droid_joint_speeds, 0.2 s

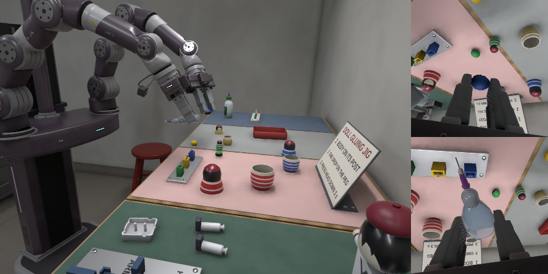R joints -20 27 10 77 8 36 -15, 588 27 143, 44 25 -86, -50 86 0, 38. L joints 5 17 14 92 39 32 -65, 574 161 139, 50 -29 -82, 51 86 0, 23. Torso joints 553. Base. Camera 987 -641 324, -44 85 -30, 88 47 1

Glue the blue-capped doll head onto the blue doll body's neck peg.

[0.03, -0.12, 0.20, 0.19, 0.41, -0.69, -0.39, 0.61, 0.03, 0.37, 0.00, -0.42, 0.18, 0.28, -0.52, 0.79, 0.000, 0.000, 0.000, 0.00]
